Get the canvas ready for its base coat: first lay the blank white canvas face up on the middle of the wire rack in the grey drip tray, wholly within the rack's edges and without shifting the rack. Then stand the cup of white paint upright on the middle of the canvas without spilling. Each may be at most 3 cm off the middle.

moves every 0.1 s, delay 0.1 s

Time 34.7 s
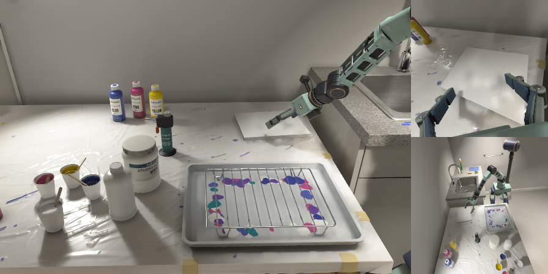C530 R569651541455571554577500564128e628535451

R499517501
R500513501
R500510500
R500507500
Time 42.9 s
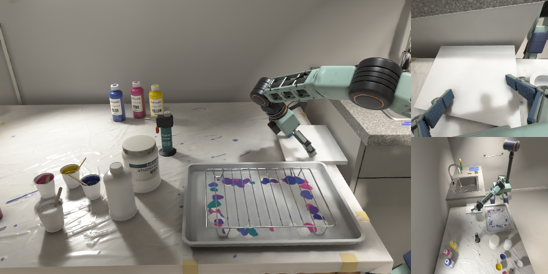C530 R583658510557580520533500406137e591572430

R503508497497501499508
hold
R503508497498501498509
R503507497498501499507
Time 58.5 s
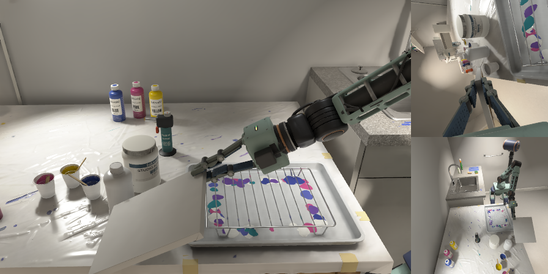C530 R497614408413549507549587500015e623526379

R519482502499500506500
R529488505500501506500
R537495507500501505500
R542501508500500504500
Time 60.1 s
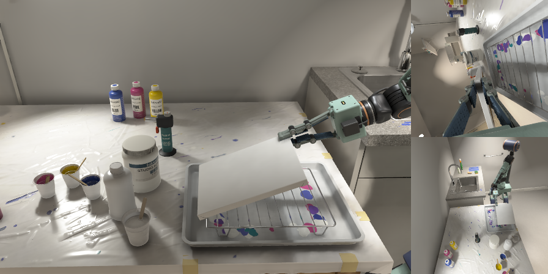C530 R553615447408539503539592500015e636514398

R523510534
R517513525499500500500e472517516
R511515516e473518513
R505514508e480514510
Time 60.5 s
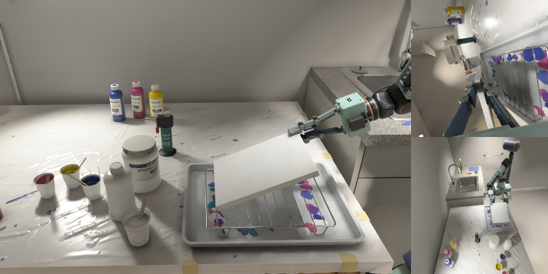C530 R562620460408540501540592500015e626520407

R502511503
R501506500
R500502500
R500499500500500501500
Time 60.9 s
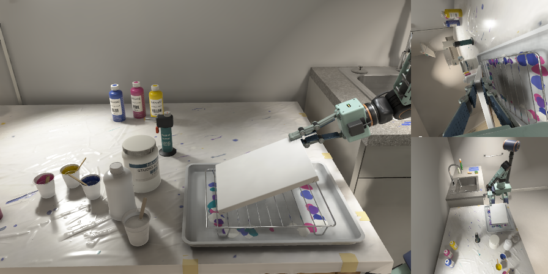C530 R563624461408540502540592500015e620524410

hold
hold
R500502500
R499505500
R499508501
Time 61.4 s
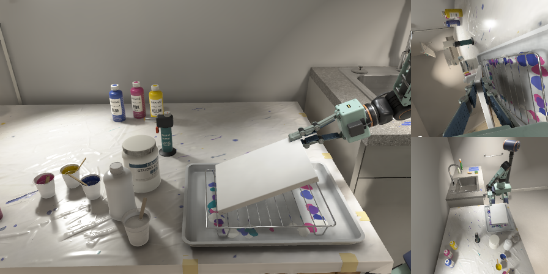C530 R563625461408540502540592500015e619525410

R500510501500500499511
R502511501501501496500
R503513501501502494521
R505516500500502493500
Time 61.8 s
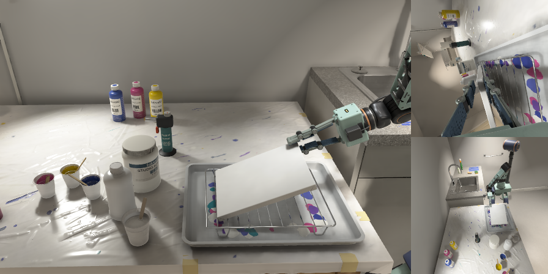C530 R563629461410543504543590501029e616527410

R505520500500501491512
R504520500500500491500
R503520500500500491507
R504519499500500489500
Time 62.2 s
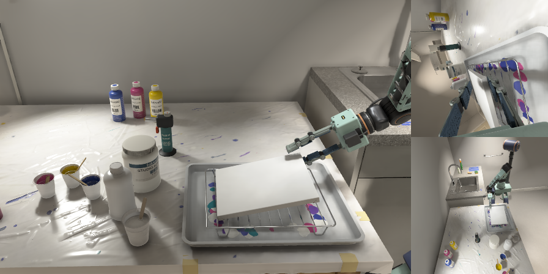C530 R565638461416554504554584500048e615528408

R504516499500500488506
R504511499500500486500e506495485
R504507500500500485504e510492483
R503502500501500486500e512490485
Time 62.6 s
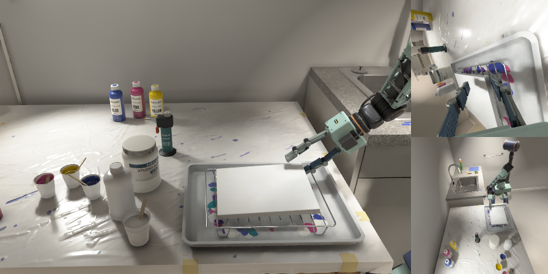C530 R567644461428569504569572500059e615528404

R502501500501500487500
R503500500500500491500
R505499501500500495500
R506498500
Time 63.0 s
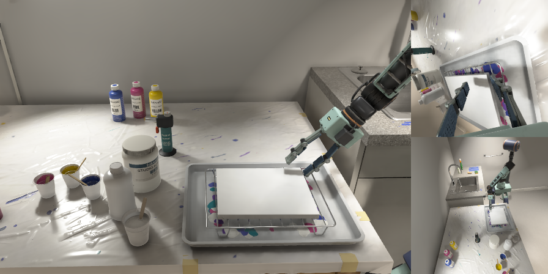C530 R568644461440580505580560500061e619524399

R505498500500500499500
hold
hold
hold
R500494499
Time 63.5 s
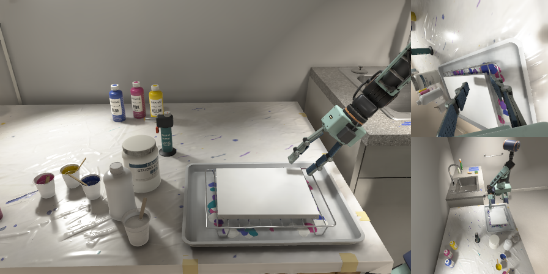C530 R570644462441581505581559500061e621523399

R499487499
R497480498501499500500
R492478495503497500505
R484481489506494501500
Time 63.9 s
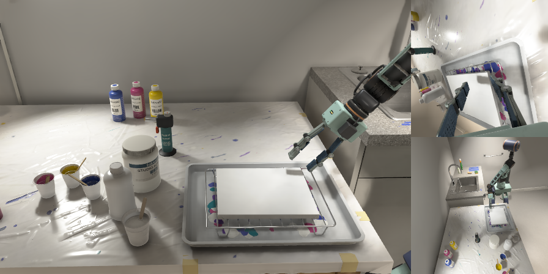C530 R570640461441581505581559501061e626520398

R475487484508491501508e509497485
R468493480510488501500e500503482
R464497477512487502504e494506481
R462499476513487502500
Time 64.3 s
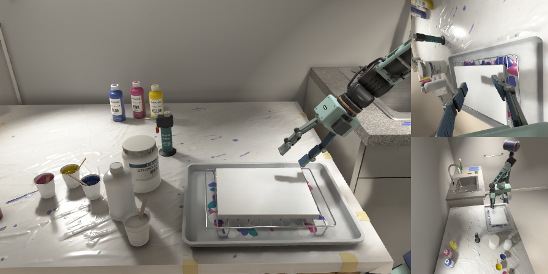C530 R559632455440579506579559518069e631518392

R461500475513486502504
R462500475513486502500
R462499476513486502504
R462499475513486502500e488515478
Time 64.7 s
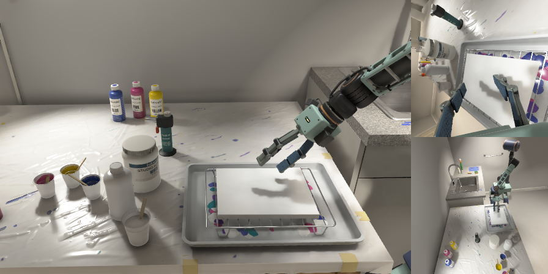C530 R543632444436576509571554545077e626522384

R462499476513486502504e487517478
R461499475513486503500e487518479
R462499477512487503504e488518482
R462499476512486502500e488519483
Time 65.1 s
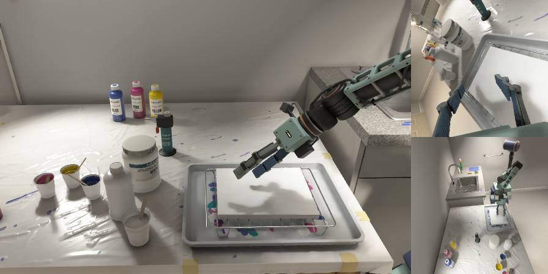C530 R528632435433574510559545567085e621529375

R463499476513486502505
R462499475513486502500
R462499475513486502504
R462499476513486502500
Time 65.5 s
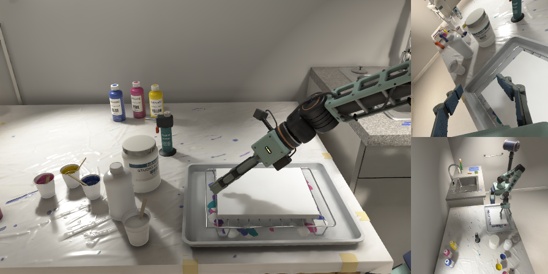C530 R508631423429570509540530587094e615537368

R463499476512487503504
R463499477512487503500e486523490
R462501478512487502500e485525492
R465506482510489502500e484525497
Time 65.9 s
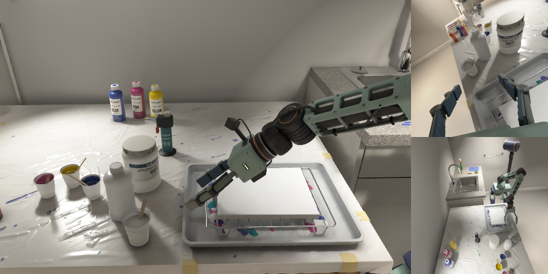C530 R492631412425566507520512597102e610546364

R468510487507492502500e483526501
R471515493504495501500
R475519497502498501503
R482517501
